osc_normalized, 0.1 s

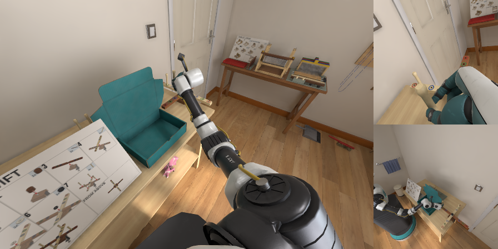R 692 -494 249, 78 29 -56, 36 -93 1, 1, tips 15 36 124, 16 59 125, 6 45 63, -10 43 56, -22 42 51. Base. Head -40 42. Camera 83 -59 622, 53 -47 -70, -64 -77 3

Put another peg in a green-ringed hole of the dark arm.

[-0.002, -0.015, -0.139, 0.002, 0.000, 0.093, 1.00, 0.000, 0.000, 0.000, 0.000, 0.000, 0.000, 0.000, 0.000, 0.000, 0.000, 0.000, 0.000, 0.000, 0.000, 0.000, 0.000, 0.000, 0.000, 0.000, 0.000]
